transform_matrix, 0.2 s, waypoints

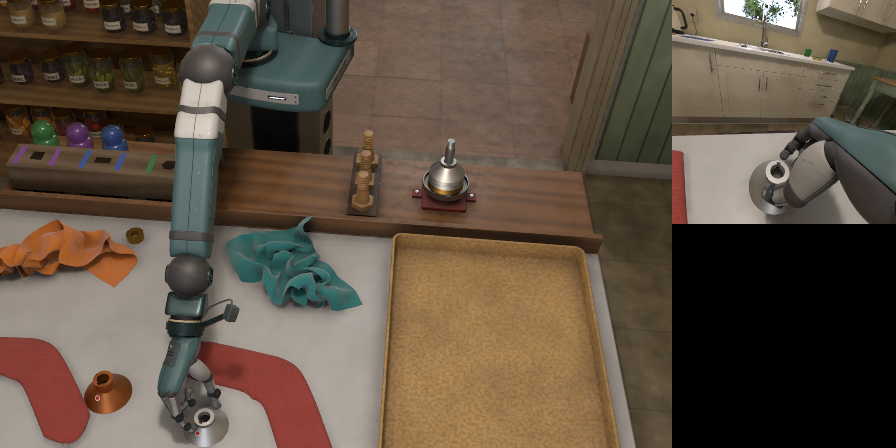R 815 210 37, 18 47 -87, 94 -35 0, 26, tips 15 18 125, 15 75 126, 6 43 74. Base. Camera 1409 628 1163, -68 -21 -70, -30 95 0
matrix: 0.305 0.936 0.175 0.815 0.810 -0.352 0.469 0.210 0.500 -0.001 -0.866 0.037; gripper: 0.026; thumb: 0.015 0.018 0.125; index: 0.015 0.075 0.126; middle: 0.006 0.043 0.074
base: 0.000 0.000 0.000

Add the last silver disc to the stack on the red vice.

matrix: 0.304 0.937 0.174 0.815 0.810 -0.351 0.470 0.209 0.502 -0.002 -0.865 0.034; gripper: 0.020; thumb: 0.015 0.021 0.125; index: 0.015 0.069 0.126
